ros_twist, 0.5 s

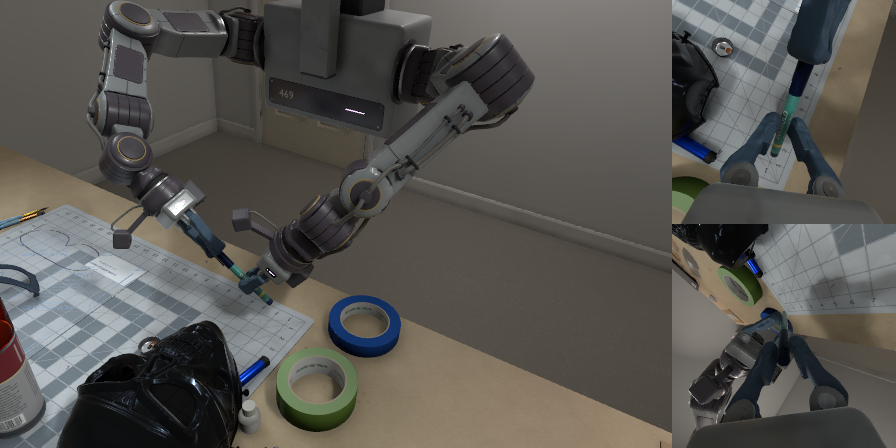R 448 30 126, -13 74 -66, -32 -66 -67, 11. L 436 93 81, 13 -63 -77, -98 -21 1, 9. Base. Camera 876 452 558, -75 -38 -55, -49 87 7

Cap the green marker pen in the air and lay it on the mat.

right_twist: {linear: {x: -0.001, y: 0.000, z: 0.000}, angular: {x: 0.00, y: 0.00, z: 0.00}}
right_gripper: {position: 0.000}
left_twist: {linear: {x: 0.000, y: 0.000, z: 0.000}, angular: {x: 0.00, y: 0.00, z: 0.00}}
left_gripper: {position: 0.000}
cmd_vel: {linear: {x: 0.000, y: 0.000}, angular: {z: 0.000}}
